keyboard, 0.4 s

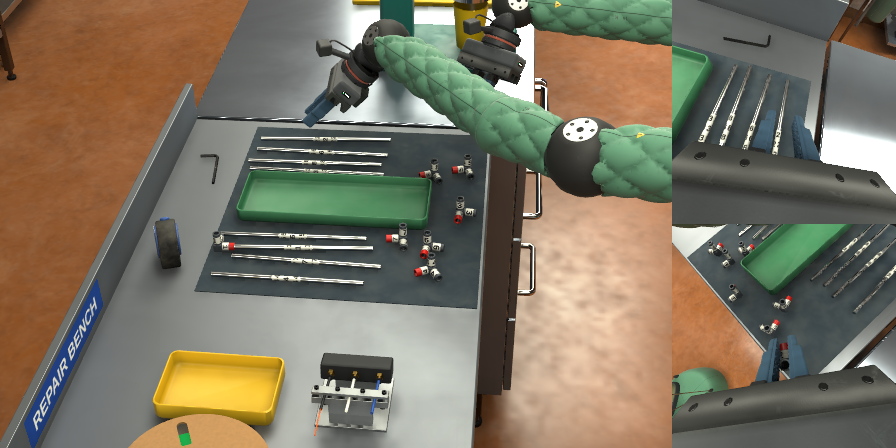R 198 1017 1694, -42 76 -49, -76 0 65, 13. L -94 1052 1758, -69 72 6, 9 1 100, 24. Camera 1990, -3 60 80, 100 5 0

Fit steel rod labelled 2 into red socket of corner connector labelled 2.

R> d9 r5 s4 q7 x12 L> s1
